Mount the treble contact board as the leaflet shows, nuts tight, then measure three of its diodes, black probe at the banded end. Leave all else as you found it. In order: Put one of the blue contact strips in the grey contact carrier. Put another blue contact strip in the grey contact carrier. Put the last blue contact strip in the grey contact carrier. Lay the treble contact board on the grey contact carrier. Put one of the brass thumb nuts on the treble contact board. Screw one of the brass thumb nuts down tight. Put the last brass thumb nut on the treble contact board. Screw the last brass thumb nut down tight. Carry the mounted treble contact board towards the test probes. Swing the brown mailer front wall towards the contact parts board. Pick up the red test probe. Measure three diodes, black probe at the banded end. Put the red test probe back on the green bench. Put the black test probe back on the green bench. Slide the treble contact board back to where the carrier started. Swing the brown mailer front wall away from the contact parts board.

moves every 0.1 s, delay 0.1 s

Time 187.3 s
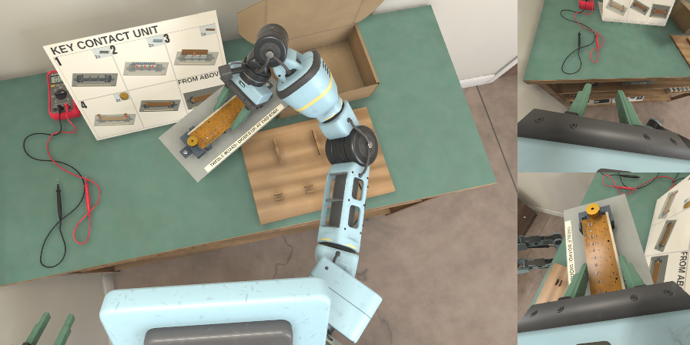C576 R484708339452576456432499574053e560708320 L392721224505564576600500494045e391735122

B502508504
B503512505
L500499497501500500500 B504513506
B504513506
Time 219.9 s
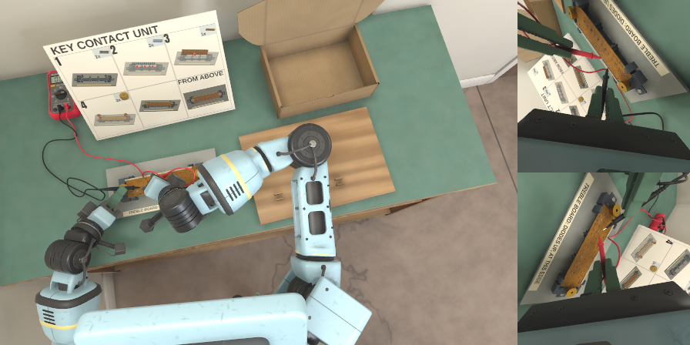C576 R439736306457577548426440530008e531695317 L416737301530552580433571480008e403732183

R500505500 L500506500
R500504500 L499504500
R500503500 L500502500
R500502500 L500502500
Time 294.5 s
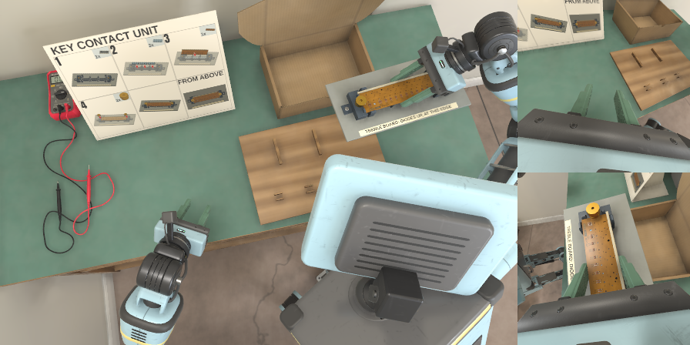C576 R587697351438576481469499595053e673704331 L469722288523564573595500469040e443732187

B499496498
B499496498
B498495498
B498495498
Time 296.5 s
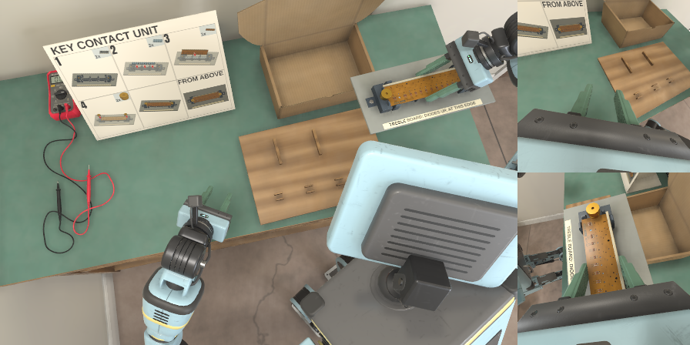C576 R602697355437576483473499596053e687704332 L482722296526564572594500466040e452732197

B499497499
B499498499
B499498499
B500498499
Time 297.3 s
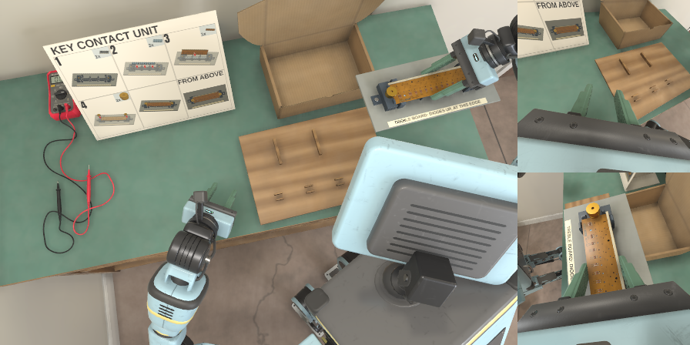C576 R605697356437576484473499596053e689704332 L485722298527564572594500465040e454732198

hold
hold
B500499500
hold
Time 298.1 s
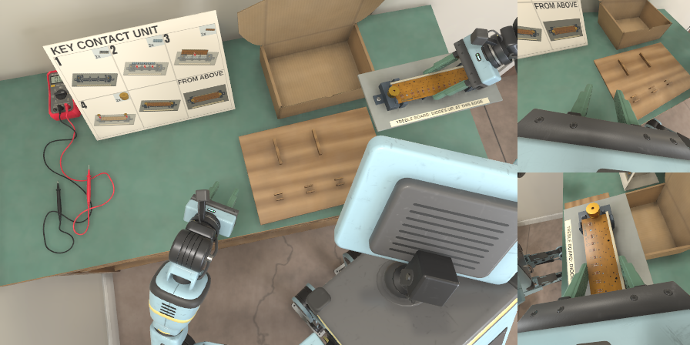C576 R606697356437576484473499596053e690704332 L486722299527564572594500465040e454732199

B499497498
B499497498
B499496498
B499496498
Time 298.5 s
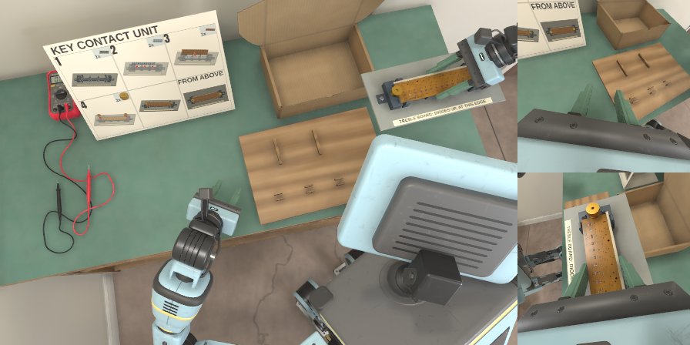C576 R608697356437576484474499597053e692704332 L487722300527564572593500465040e455732200

B499496498
B498496498
B498496498
B499496498
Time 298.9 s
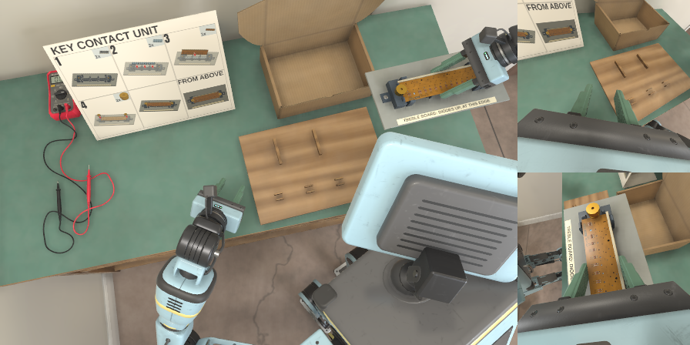C576 R611697357437576485475499597053e695704332 L490722301528564571593500464040e458732202

B499495498
B498495498
B498495497
B499495497
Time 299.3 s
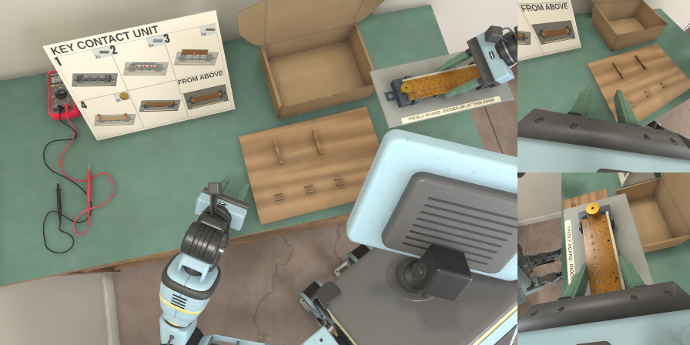C576 R614697357437576485475499597053e698704332 L492722302528564571593500463040e459732203

B499495497
B498495498
B498495498
B498495497
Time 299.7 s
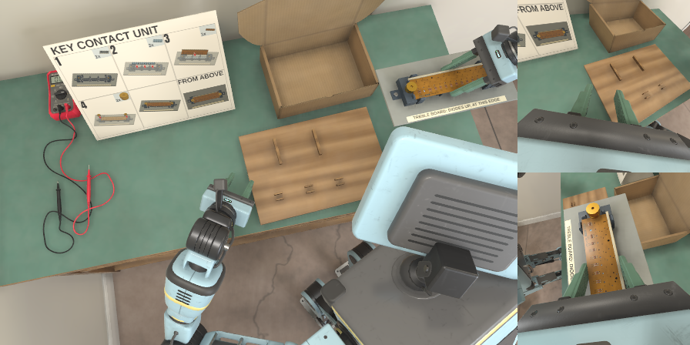C576 R617697358437576485476499597053e701704332 L495722304529564571593500463040e461732205

B499495497
B499495498
B498495498
B498495497
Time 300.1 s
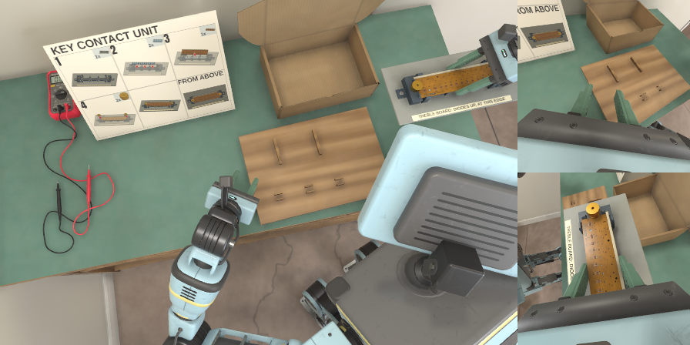C576 R620697359437576486477499597053e704704332 L498722306529564571592500462040e463732207

B499496497
B499496498
B499496498
B499496498
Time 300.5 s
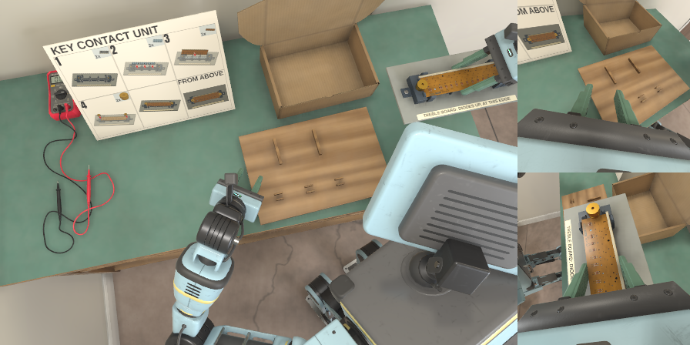C576 R624697359436576486478499597053e707704332 L501722307530564570592500461040e466732209

B499497498
B499497499
B499497499
B499498499
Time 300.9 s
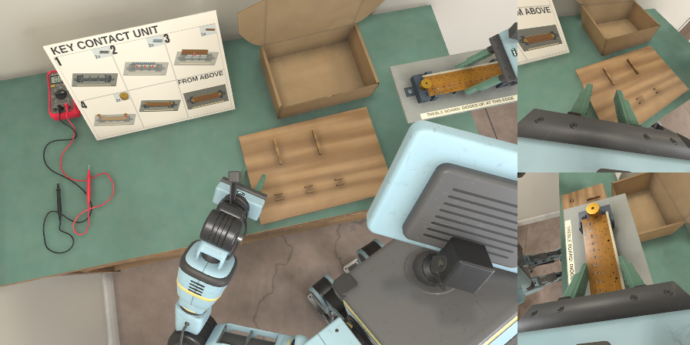C576 R626697360436576487478499598053e709704332 L503722308530564570592500461040e467732210

B499498499
hold
B500499499
B500499499
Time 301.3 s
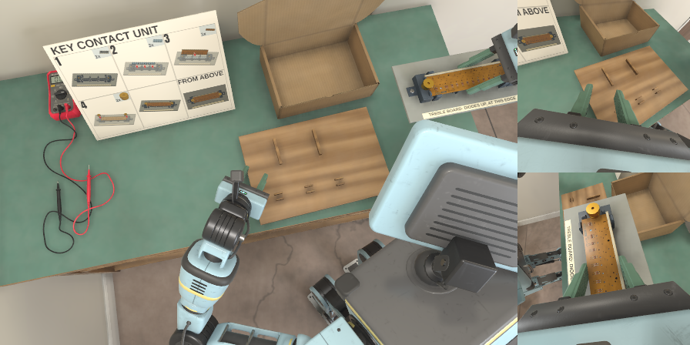C576 R627697360436576487478499598053e710704332 L504722308530564570592500460040e468732210

hold
hold
hold
B499499500
hold
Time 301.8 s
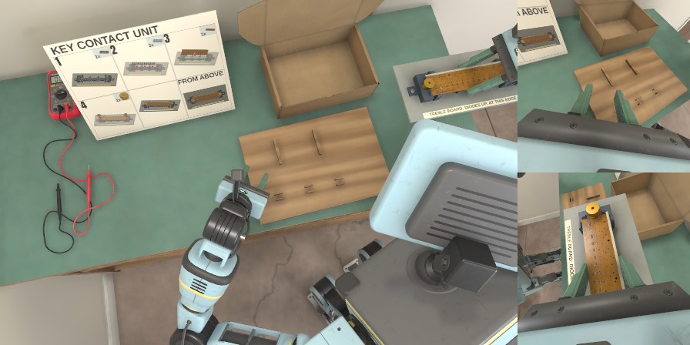C576 R627697360436576487478499598053e710704332 L504722309530564570592500460040e468732211

B500498499
B500497498
B499497498
B499497499
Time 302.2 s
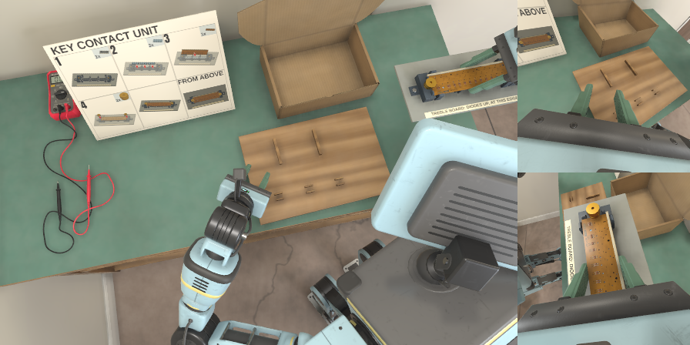C576 R629697360436576487479499598053e712704332 L505722310531564570592500460040e469732211

B499497499
B499497498
B499496498
B498496498
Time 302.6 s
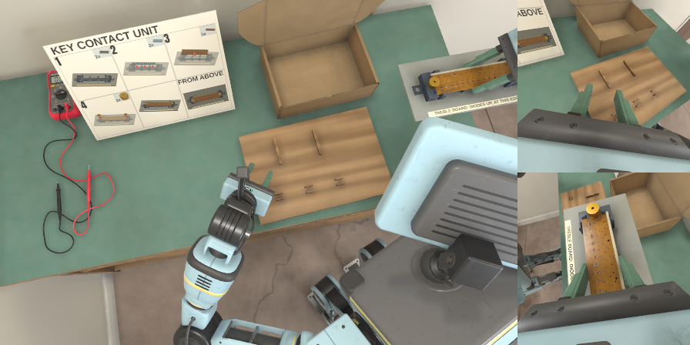C576 R631697360436576488479499598053e714704332 L507722310531564570591500459040e470732213

B498496498
B499495497
B499495497
B498495497
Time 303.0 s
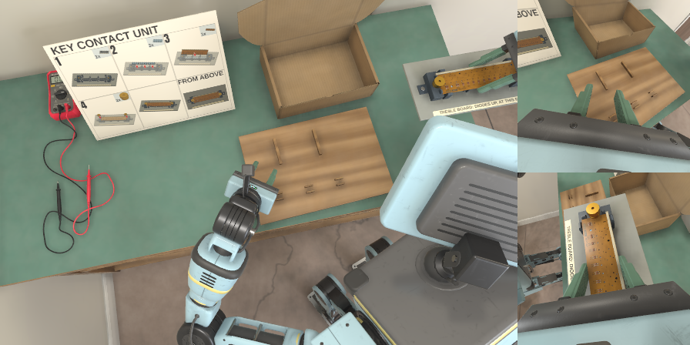C576 R634697361436576488480499598053e716704331 L510722312532564570591500459040e472732214

B498495498
B498495498
B499495497
B499495497
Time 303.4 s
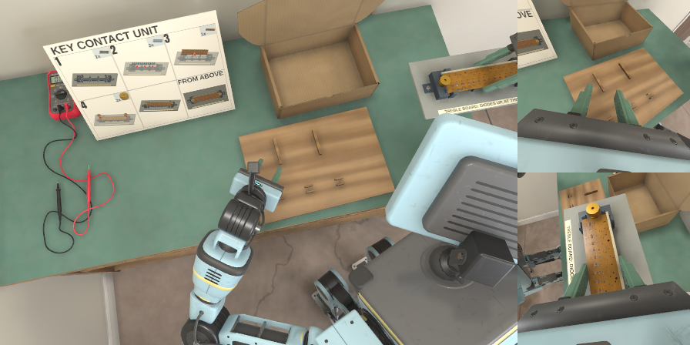C576 R637697361436576489481499598053e719704331 L513722313532564570591500458040e474732216

B499495498
B498495498
B498496497
B498496497
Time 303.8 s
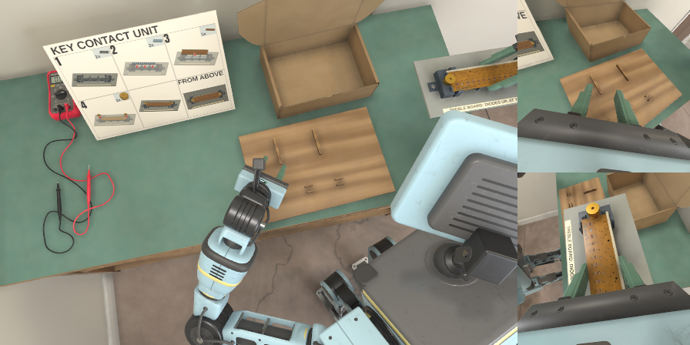C576 R641697362436576489482499598053e723704331 L516722315533564569590500457040e477732218

B499496498
B499496499
B499497499
B499497498
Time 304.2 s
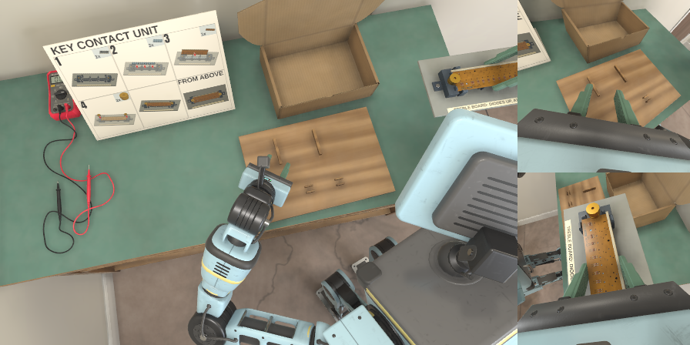C576 R643697362436576489482499598053e725704331 L518722316533564569590500457040e478732219

B499497498
hold
B500498499
hold
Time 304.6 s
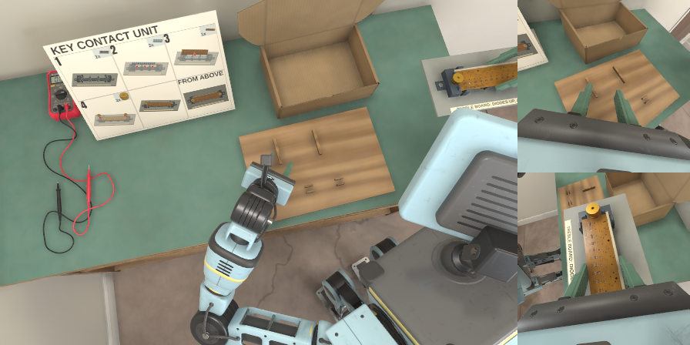C576 R645697362436576490483499598053e727704331 L520722316533564569590500457040e479732220

hold
hold
hold
L507500508500505500500
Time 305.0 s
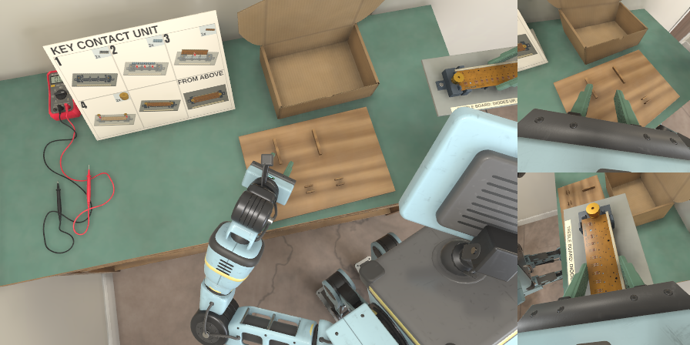C576 R645697362436576490483499598053e727704331 L520722317533564569590500456040e479732220

L516501520499510501500
L523503529499514502500
L526502534499516502500
L528502537498517502500
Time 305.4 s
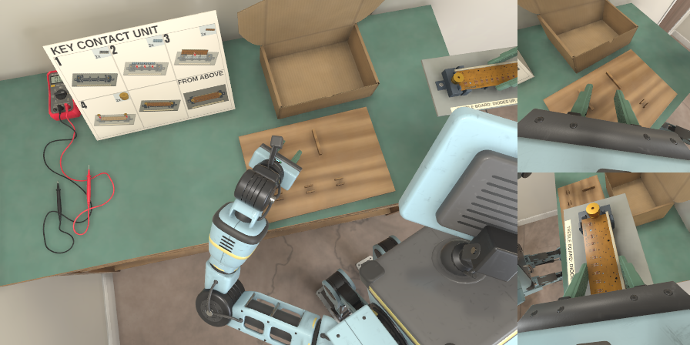C576 R645697363436576490483499598053e727704331 L527723327543566561581501442040e482732231

L529502537498518502500
L529503537499519502500
L529503538499518502500
L529503538499518502500
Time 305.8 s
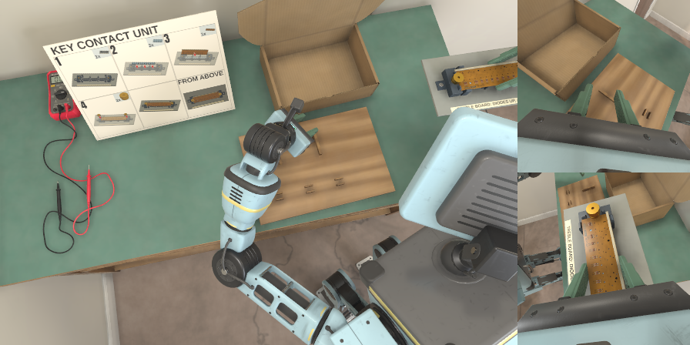C576 R645697362436576490483499598053e727704331 L540724344557569545562501421040e492729253

L527502536499518503500
L524501533499516502500
L521501528499513502500
L518501524500512502500
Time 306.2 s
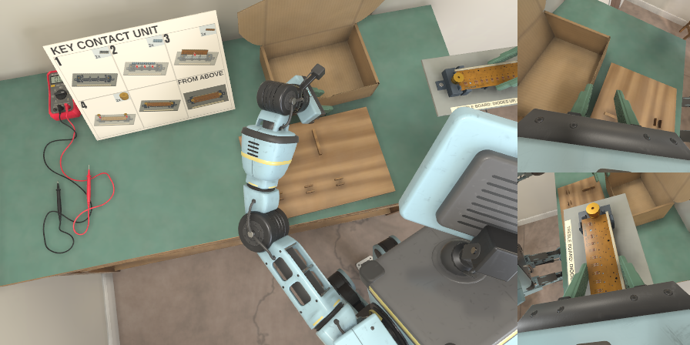C576 R645697363436576490483499598053e727704331 L552725362565572526537500407040e512716277

L515501521500510501500
L511501516500507501500
L505500507500503501500
hold
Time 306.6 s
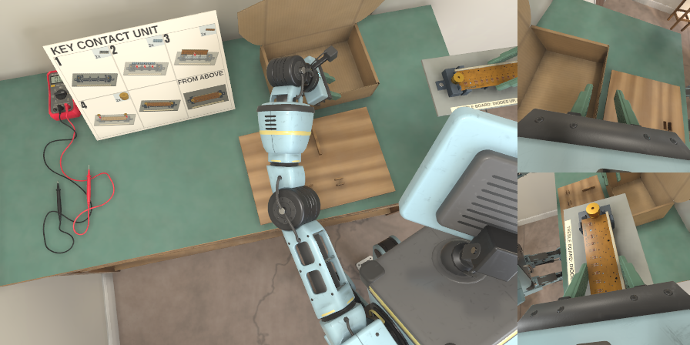C576 R645697363436576490483499598053e727704331 L558726369566573518526500403040e525707284

R501493498
L499499499
hold
hold
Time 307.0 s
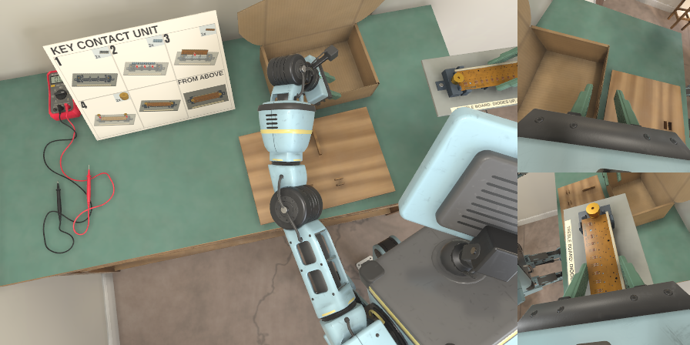C576 R645697362436576490483499598053e727704331 L557726369566573518526500403040e526706285

L500499499
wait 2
L499511499500500500496
L498523499
L497528499
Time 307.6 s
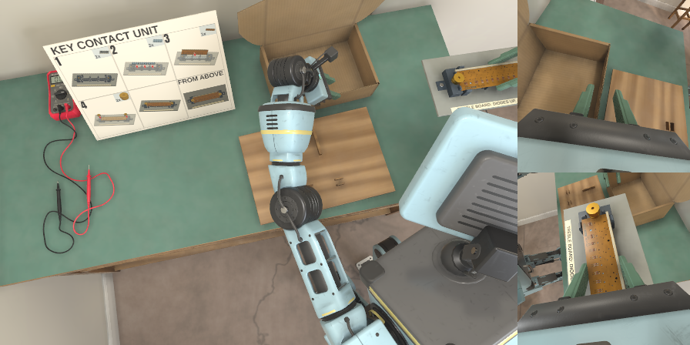C576 R645697362436576490483499598053e727704331 L557731369566573518526500403036e526710284

R501493499 L498526500
L499523499
L499520499
L499512499
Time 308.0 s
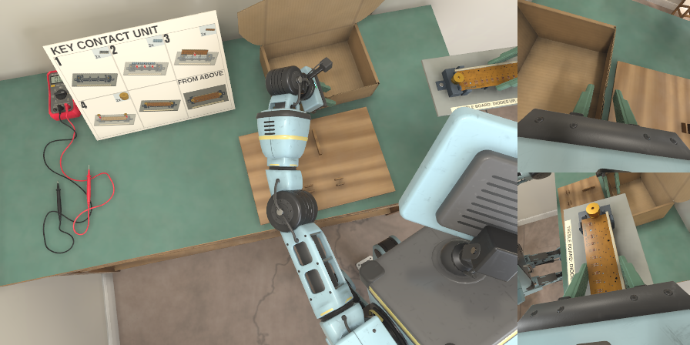C576 R645697362436576490483499598053e727704331 L557741369566573518526500404036e525715284

hold
hold
L500499499500500500464
hold
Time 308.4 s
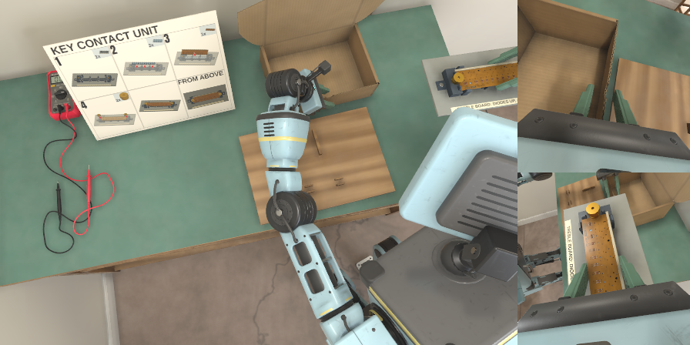C576 R645697362436576490483499598053e727704331 L557743369566573518526500404031e525717283

hold
hold
hold
hold
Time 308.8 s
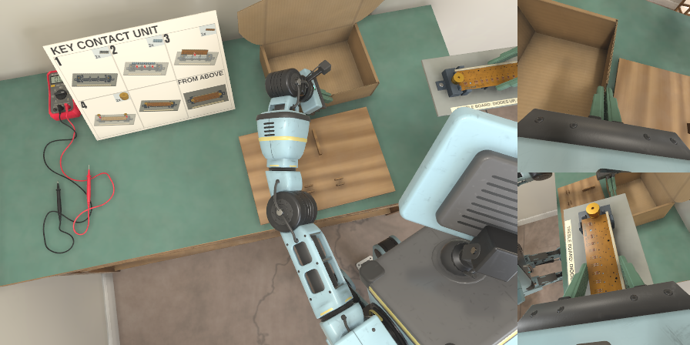C576 R645697362436576490483499598053e727704331 L557743369566573518526500404003e525717283

L500498498
L500495498
L500490498
L500485499
L500482499
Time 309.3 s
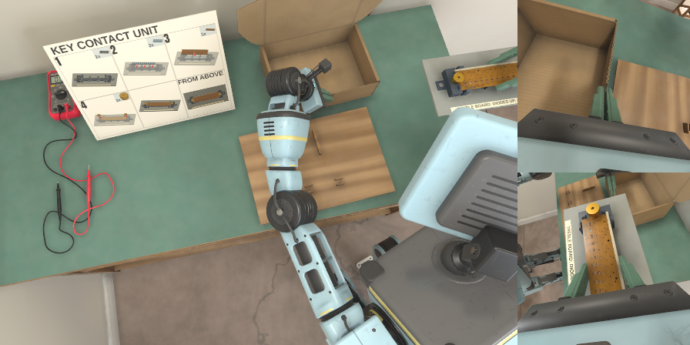C576 R645697363436576490483499598053e727704331 L557739369566573517526499404003e525714284

L500481499
L499482499
L499488499
L500495499502500500500
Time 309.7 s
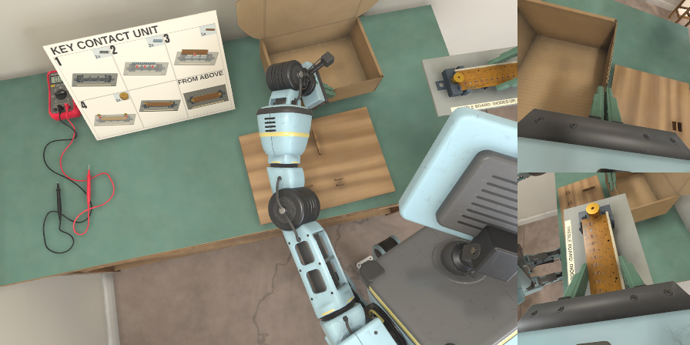C576 R645697362436576490483499598053e727704331 L557733369566573517526499404003e526711284

hold
hold
L501497493501499500500
L504495485501497501500
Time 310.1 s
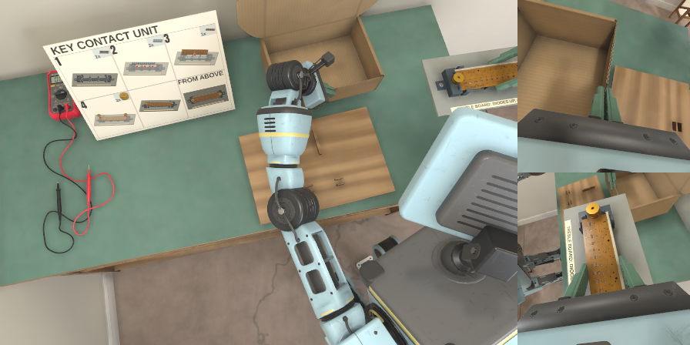C576 R645697363436576490483499598053e727704331 L557733369566573518526500404003e525711284

L505494478502495500500
L506493474502494499500
L506493470501492500500e473523479
L505492466501490500500e474521478
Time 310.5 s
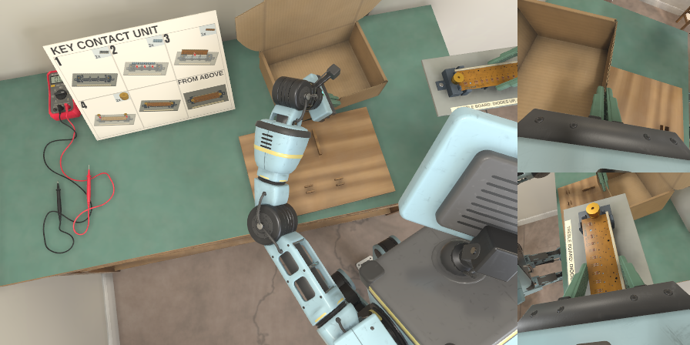C576 R645697363436576490483499598053e727704331 L560730358563573526537502407003e510722274

L501492465502488500500
L498493464502485500500
L495494466501483499500
L492494468501483499500
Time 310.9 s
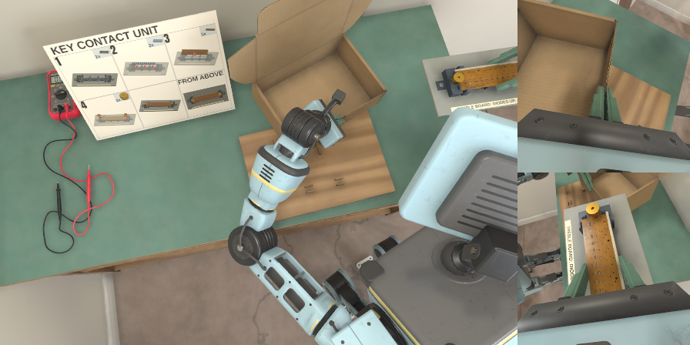C576 R645697362436576490483499598053e727704331 L560728344556573539555503416003e501728265

L490495471501483500500
L488496474500482500500
L485496476500482500500
L481497478501482500500
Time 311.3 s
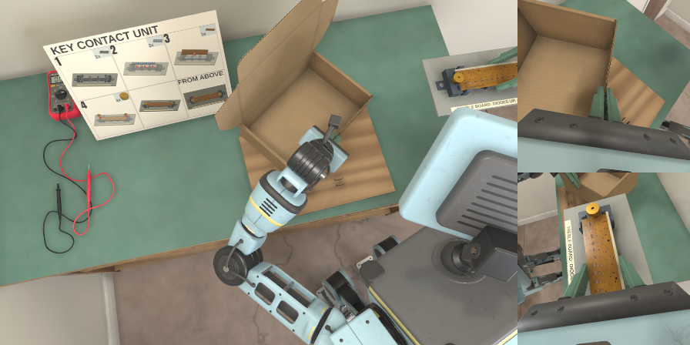C576 R645697363436576490483499598053e727704331 L555726331542572555578502438003e491730252

L477498479501482501500
L474498480500482501500
L469498481500482500500
L464500483500482500500
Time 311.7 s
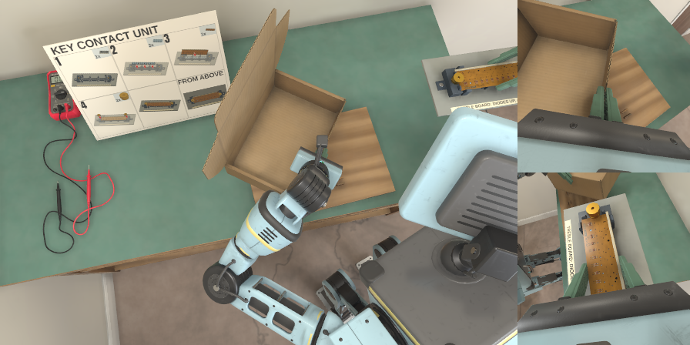C576 R645697363436576490483499598053e727704331 L545726324527572564591503459003e486730244

L457501485500482501500
L451501488500483501500
L447502490500484501500
L446503491501484501500
